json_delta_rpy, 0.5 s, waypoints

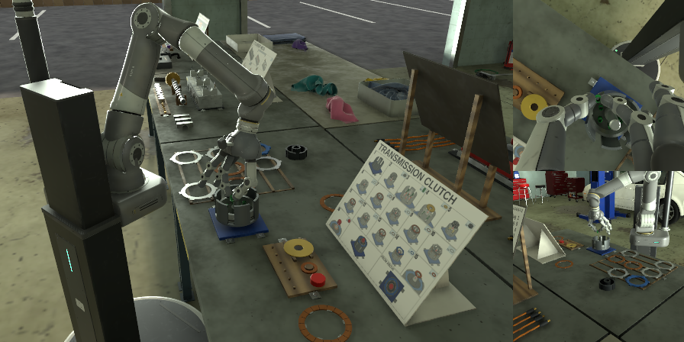R 177 -351 993, -34 1 -94, 4 100 -1, 7, tips 0 -17 175, 30 95 176, 0 14 178, -30 94 176. Base. Camera -612 -1086 1601, 69 57 -45, 64 -77 0

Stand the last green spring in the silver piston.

{"arm": {"position": {"x": 24.3, "y": 38.2, "z": -47.6}, "rotation": {"roll": 0.7, "pitch": 0.0, "yaw": -1.6}, "grip": 0.00, "thumb": {"thumb_x": 0.0, "thumb_y": 6.3, "thumb_z": -2.9}, "index": {"index_x": 0.0, "index_y": -0.2, "index_z": 0.1}, "middle": {"middle_x": 0.0, "middle_y": -11.8, "middle_z": -4.9}, "ring": {"ring_x": 0.0, "ring_y": 0.0, "ring_z": 0.4}}, "base": {"forward": 0.2, "left": 0.0, "turn_left": 0.0}}
